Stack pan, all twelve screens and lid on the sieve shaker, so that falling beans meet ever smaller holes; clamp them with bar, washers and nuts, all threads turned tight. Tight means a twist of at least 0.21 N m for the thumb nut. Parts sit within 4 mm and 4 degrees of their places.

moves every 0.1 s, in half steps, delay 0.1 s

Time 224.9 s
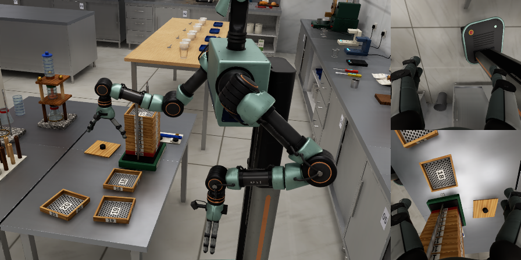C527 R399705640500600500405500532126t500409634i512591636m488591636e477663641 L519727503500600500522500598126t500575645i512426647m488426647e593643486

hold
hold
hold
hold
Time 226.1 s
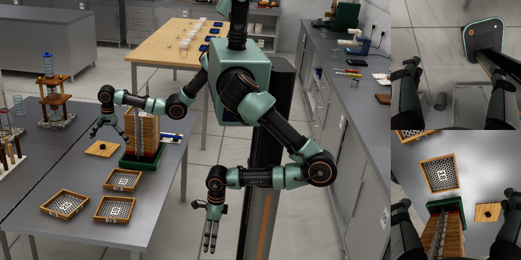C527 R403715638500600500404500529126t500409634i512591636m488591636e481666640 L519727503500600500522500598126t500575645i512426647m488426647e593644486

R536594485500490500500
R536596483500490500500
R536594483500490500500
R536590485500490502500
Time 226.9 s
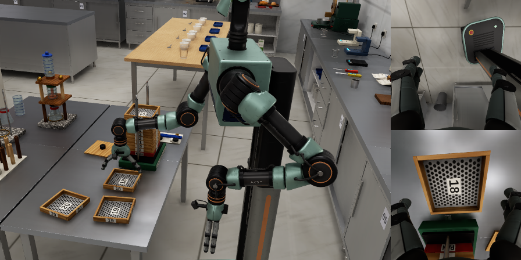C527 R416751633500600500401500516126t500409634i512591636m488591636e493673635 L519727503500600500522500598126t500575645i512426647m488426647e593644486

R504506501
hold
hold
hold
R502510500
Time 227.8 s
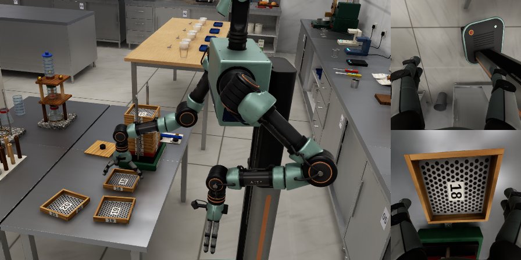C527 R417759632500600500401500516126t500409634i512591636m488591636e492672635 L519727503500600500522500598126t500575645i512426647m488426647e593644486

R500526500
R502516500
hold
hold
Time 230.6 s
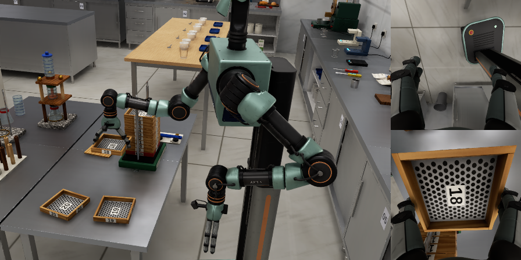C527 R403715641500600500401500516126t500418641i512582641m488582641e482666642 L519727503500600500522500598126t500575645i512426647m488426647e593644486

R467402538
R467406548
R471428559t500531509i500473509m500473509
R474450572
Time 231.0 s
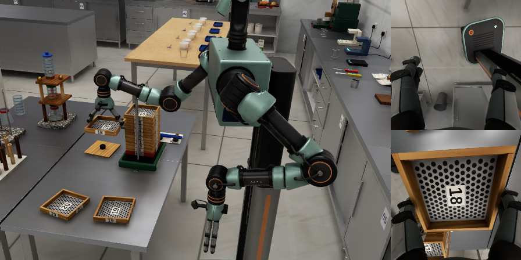C527 R396694649500600500401500516126t500418641i512582641m488582641e472658648 L519727503500600500522500598126t500575645i512426647m488426647e593643486

R487474589
R502488603
R524496608
R541498603
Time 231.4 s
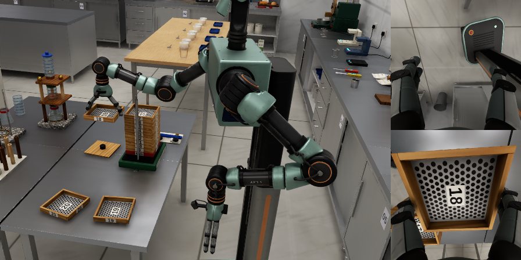C527 R392688667500600500401500516126t500418641i512582641m488582641e469650659 L519727503500600500522500598126t500575645i512426647m488426647e593643486

R551498595
R555496584
R560498571
R569498558
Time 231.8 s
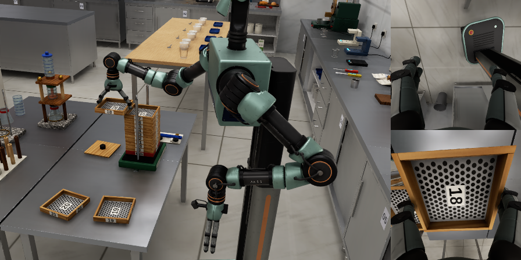C527 R402688687500600500401500516126t500418641i512582641m488582641e478649674 L519727503500600500522500598126t500575645i512426647m488426647e593643486

R580498538
R589496515
R593496498
R591496487
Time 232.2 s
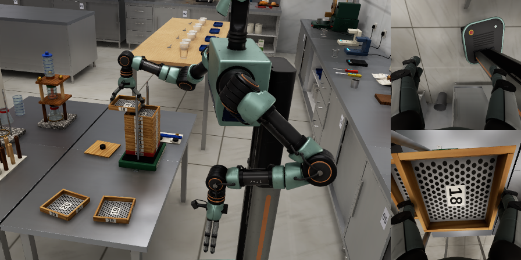C527 R417688696499600500401499516126t500418641i512582641m488582641e495648689 L519727503500600500522500598126t500575645i512426647m488426647e593643486

R575496484
R556496488
R530496492
Rt500530509i500472509m500472509
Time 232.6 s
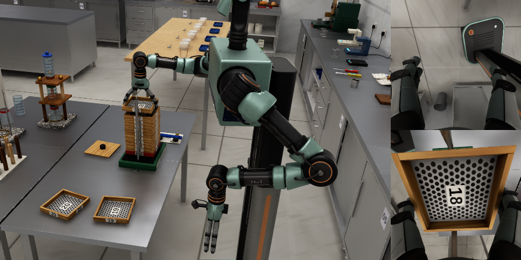C527 R433688694499600500401499516126t500418641i512582641m488582641e512636703 L520727503500600500522500598126t500575645i512426647m488426647e593644486

R500498498
hold
hold
hold
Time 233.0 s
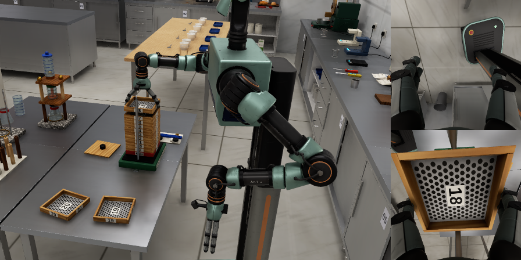C527 R434688694500600500401500516126t500417640i512582642m488582641e513634704 L519727503500600500522500598126t500575645i512426647m488426647e593644486

hold
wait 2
R501496496
hold
hold
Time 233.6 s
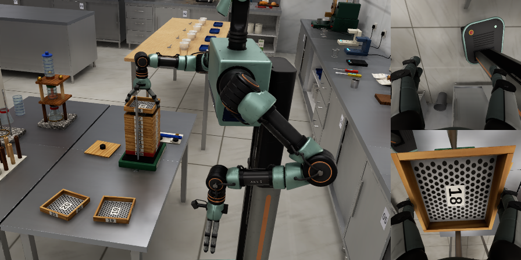C527 R434688693500600500401500516126t500417640i512582642m488582641e513634704 L519727503500600500522500598126t500575645i512426647m488426647e593644486

hold
R500504500
R500512500
R502516500
R502514500
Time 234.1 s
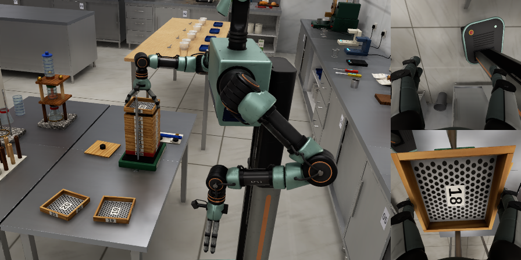C527 R434689694500600500401500516126t500417640i512582642m488582641e513635704 L519727503500600500522500598126t500575645i512426647m488426647e593644486

R502510498
R500506498
R502506498
R502506498
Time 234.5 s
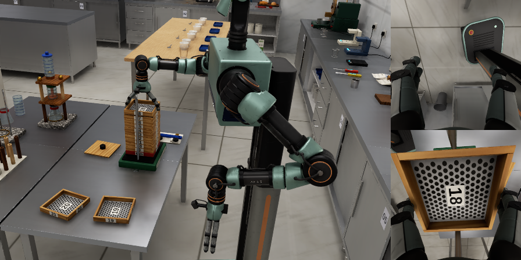C527 R434692694500600500401500516126t500417640i512582642m488582641e513637703 L519727503500600500522500598126t500575645i512426647m488426647e593644486

R502504498
hold
hold
hold
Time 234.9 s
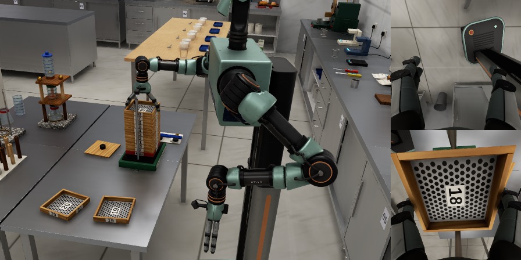C527 R434693694499600500401499516126t500417640i512582642m488582641e513638702 L519727503500600500522500598126t500575645i512426647m488426647e593644486

hold
R500498500500500500500
hold
hold
R502498498
hold
R500498498
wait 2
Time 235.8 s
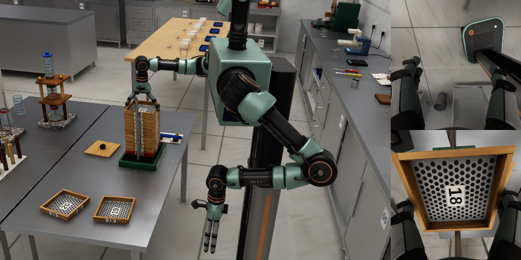C527 R434693694499600500401499516126t500417640i512581642m488582642e513638702 L519727503500600500522500598126t500575645i512426647m488426647e593644486

hold
Rt500524509i500478508m500478508
R502500498t500509504i500492504m500492504
R502502498500500498500t500499500i500501500m500501500
Rt500498499i500502499m500502499
Rt500498498i500502498m500502498
R502500498t500497497i500503497m500503497
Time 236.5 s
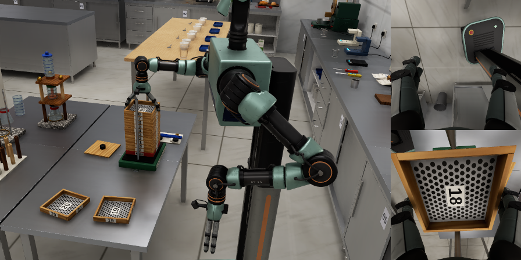C527 R434693694500600500401500516126t500414639i512584640m488584640e513639702 L519727503500600500522500598126t500575645i512426647m488426647e593644486

Rt500493495i500506495m500506495
Rt500494496i500507495m500507495
Rt500497498i500504498m500504498
Ri500501500m500501500
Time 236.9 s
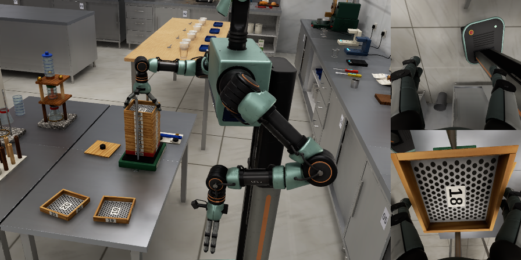C527 R434694694500600500401500516126t500409635i512589636m488589636e513639702 L519727503500600500522500598126t500575645i512426647m488426647e593644486

hold
hold
R502494498
R502478498
R500458498
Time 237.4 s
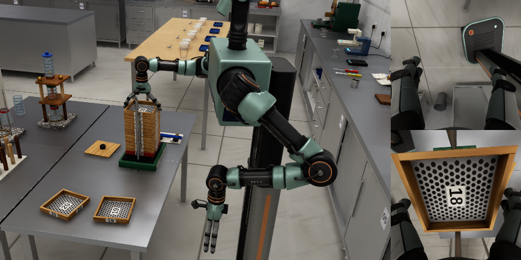C527 R434693694500600500401500516126t500408634i512591636m488591636e513639702 L519727503500600500522500598126t500575645i512426647m488426647e593644486

R490454500
R475460503
R449476507
R428490511
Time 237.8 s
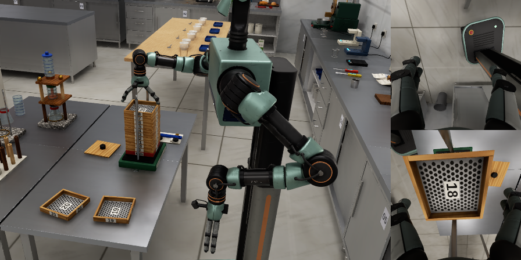C527 R431684694500600500401500516126t500408634i512590636m488591636e510637702 L520727503500600500522500598126t500575645i512426647m488426647e593644486

R414498508
R411500503
R414500489
R420498472502502500500
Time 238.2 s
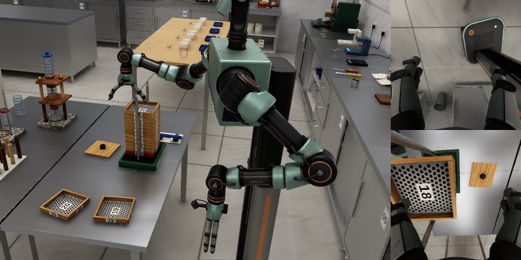C527 R413684696501600499401501516126t500408634i512590636m488591636e491647688 L519727503500600500522500598126t500575645i512426647m488426647e593644486

R427496449
R433498430502504502500
R447502415502508502500
R460506401502510500500
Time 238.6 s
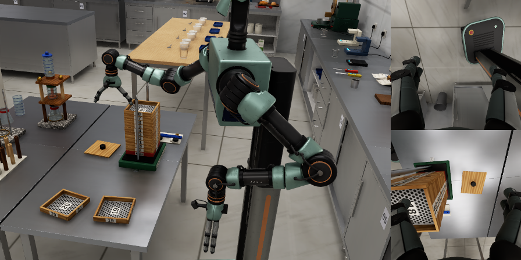C527 R397684684500600499402500519126t500408634i512590636m488591636e474647672 L519727503500600500522500598126t500575645i512426647m488426647e593644486

R481520400502510500500
R497540401500512500500
R513558413500514502500
R523570423500512502500
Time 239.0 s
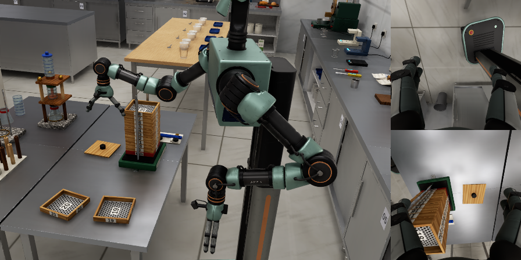C527 R393691663501600500404501527126t500408634i512590636m488591636e469651658 L519727503500600500522500598126t500575645i512426647m488426647e593643486

R529580433500510500500
R530586439500510500500
R530586445500510500500
R536590447500510500500
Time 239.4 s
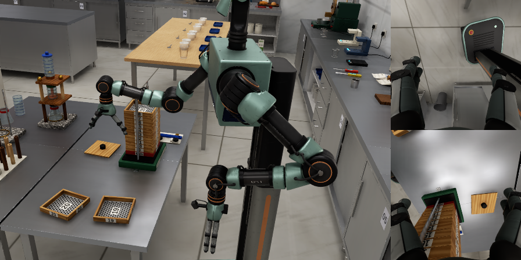C527 R399708650500600500406500534126t500408634i512590636m488591636e476661648 L519727503500600500522500598126t500575645i512426647m488426647e593643486

R538590447500510500500
R537588451500510502500
R537590451500508502500
R539592451500508500500
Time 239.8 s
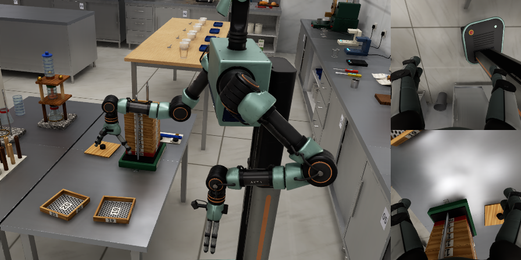C527 R406727639500600500409500541126t500408634i512590636m488591636e485668641 L519727503500600500522500598126t500575645i512426647m488426647e593643486

R537588451500510500500
R535582454500510500500
R528562465500506502500
R522546474500504502500
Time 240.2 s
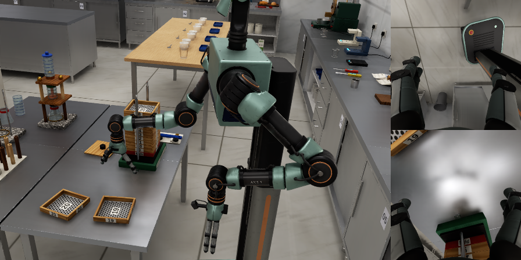C527 R414746629501600500412500547126t500408634i512590636m488591636e491672633 L519727503500600500522500598126t500575645i512426647m488426647e593644486

R513526487
hold
hold
hold
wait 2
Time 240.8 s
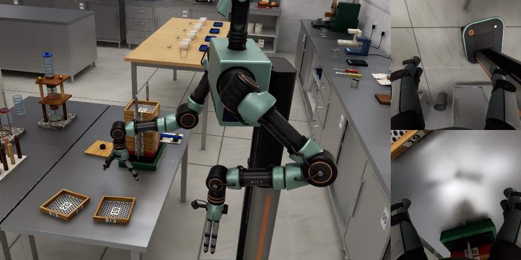C527 R416750626500600500412500548126t500408634i512590636m488591636e493673631 L519727503500600500522500598126t500575645i512426647m488426647e593644486

hold
R502498502
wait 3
B499500503
B497499513
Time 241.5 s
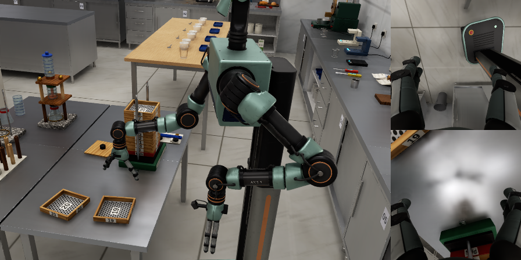C527 R416750626500600500412500548126t500408634i512590636m488591636e493673631 L519727503500600500522500598126t500575645i512426647m488426647e593644486

B494497529
B490494545
B487493558
B485492565
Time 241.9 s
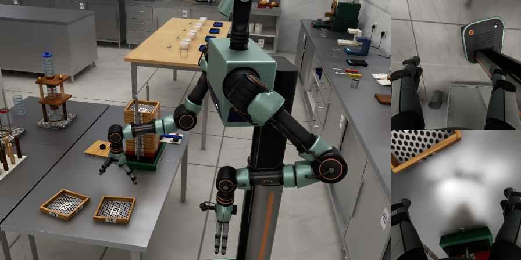C527 R414751615500600500408500539126t500408634i512590636m488591636e491673628 L529727502500600500512500599126t500575645i512426647m488426647e602643491

B484492570
B484491571
B485491568
B487492561
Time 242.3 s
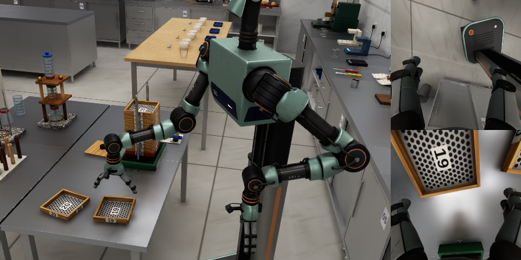C527 R415750591500600500402499520126t500408634i512590636m488591636e488673620 L551727504500600500492500600126t500575645i512426647m488426647e623643508

B490494549
B493496537
B496498520
hold
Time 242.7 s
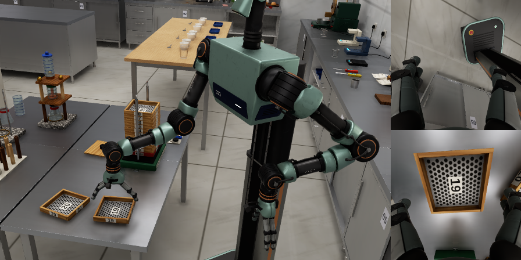C527 R418750577499600500400499507126t500408634i512590636m488591636e486673614 L564727509500600500478500598126t500575645i512426647m488426647e637643523

hold
hold
hold
hold
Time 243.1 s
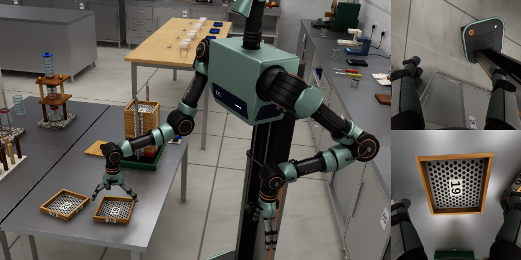C527 R418751576500600500400500506126t500408634i512590636m488591636e486673613 L564727508500600500478500598126t500575645i512426647m488426647e638644524

R502514502
R500532500
R498542500
R498540500
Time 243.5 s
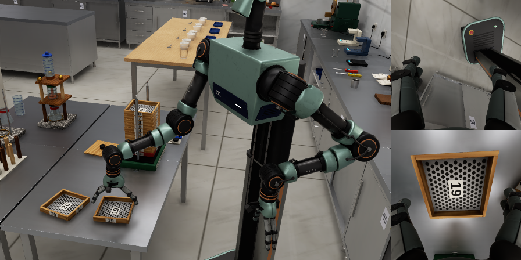C527 R418755576500600500400500506126t500408634i512590636m488591636e485672612 L564727508500600500478500598126t500575645i512426647m488426647e638644524

R500540500
R500534500
R502520500
hold
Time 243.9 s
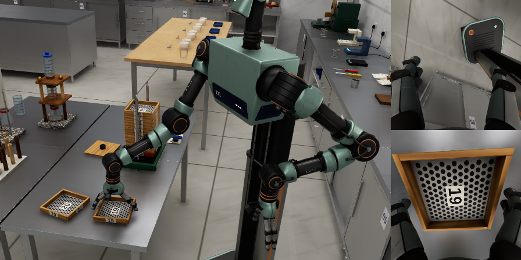C527 R417763576500600500400500506126t500408634i512590636m488591636e480670610 L564727508500600500478500598126t500575645i512426647m488426647e638644524

hold
R502498502
Rt500503502i500495503m500495503
Rt500503503i500494504m500494504
Rt500503503
Rt500503503i500496503m500496503
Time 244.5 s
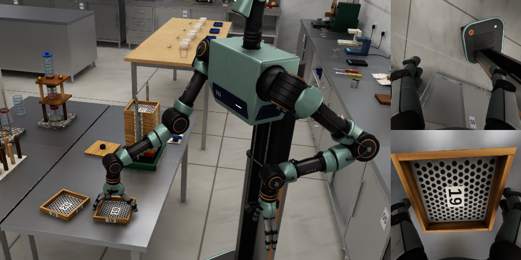C527 R418763576500600500400500506126t500410636i512587638m488587638e480669610 L564727508500600500478500598126t500575645i512426647m488426647e638644524

Rt500506504i500496503m500496503
Rt500506504i500496503m500496503
Rt500502501i500499500m500499500
Rt500511505i500492503m500492503
